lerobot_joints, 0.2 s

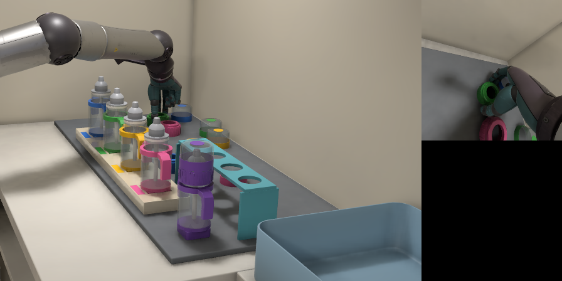R joints -5 77 54 36 -34 48 -33, 735 332 832, 0 0 -100, 53 85 0, 66, tips 15 5 125, 23 85 125, 6 86 126, -10 41 66, -21 39 60. Torso joints 599. Base. Camera 102 -1340 1315, 41 87 -29, 91 -41 4
{"j1.pos": -5.4, "j2.pos": 76.8, "j3.pos": 54.0, "j4.pos": 35.9, "j5.pos": -33.6, "j6.pos": 48.4, "j7.pos": -32.7, "grip.pos": 69, "thumb_x.pos": 15.0, "thumb_y.pos": 4.6, "thumb_z.pos": 124.7, "index_x.pos": 23.5, "index_y.pos": 85.3, "index_z.pos": 125.4, "middle_x.pos": 6.2, "middle_y.pos": 85.6, "middle_z.pos": 125.5, "ring_x.pos": -10.1, "ring_y.pos": 40.5, "ring_z.pos": 65.9, "little_x.pos": -21.2, "little_y.pos": 38.9, "little_z.pos": 59.7, "t1.pos": 599.1, "forward.pos": 0.0, "left.pos": 0.0, "turn_left.pos": 0.0}

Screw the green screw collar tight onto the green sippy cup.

{"j1.pos": -5.4, "j2.pos": 76.8, "j3.pos": 53.9, "j4.pos": 36.1, "j5.pos": -33.7, "j6.pos": 48.1, "j7.pos": -32.6, "grip.pos": 62, "thumb_x.pos": 15.0, "thumb_y.pos": 6.6, "thumb_z.pos": 124.8, "index_x.pos": 23.5, "index_y.pos": 80.3, "index_z.pos": 125.4, "middle_x.pos": 6.2, "middle_y.pos": 80.7, "middle_z.pos": 125.5, "ring_x.pos": -10.1, "ring_y.pos": 40.6, "ring_z.pos": 66.1, "little_x.pos": -21.6, "little_y.pos": 38.9, "little_z.pos": 59.9, "t1.pos": 599.1, "forward.pos": -0.1, "left.pos": 0.1, "turn_left.pos": 0.0}
